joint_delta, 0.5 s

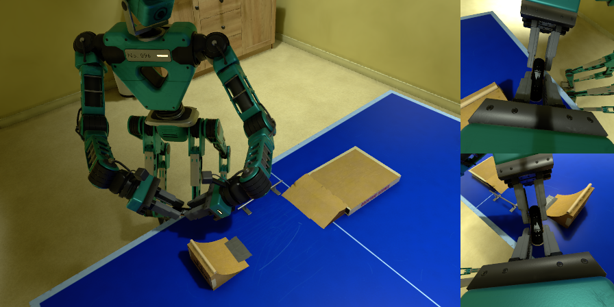R joints 54 -12 -34 52 -113 71 -57, 540 178 856, 0 82 -58, 100 0 0, 26. L joints 46 32 -18 64 -88 98 -78, 540 222 857, 0 -81 -58, -100 0 0, 25. Torso joints 121. Camera 1070 435 1540, -74 -14 -66, -14 99 -5

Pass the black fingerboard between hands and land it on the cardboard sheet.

R500503500506501503503524 L501503501497502502497498
